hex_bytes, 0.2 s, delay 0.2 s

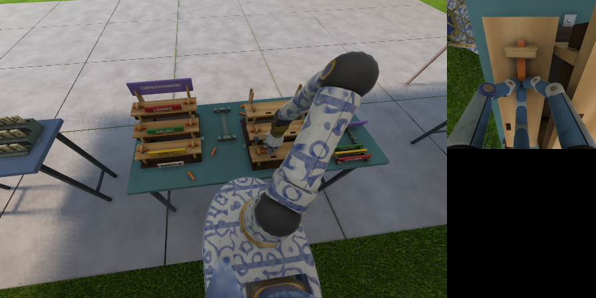R 237 753 464, 0 100 0, 39 0 92, 5, tips 0 -10 147, 9 5 146, -10 5 146. Base. Head -7 60. Camera 847, 0 85 53, 100 1 0

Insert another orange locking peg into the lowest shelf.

8207F07FB800800800F4C800800800800800800800800800800800800800800
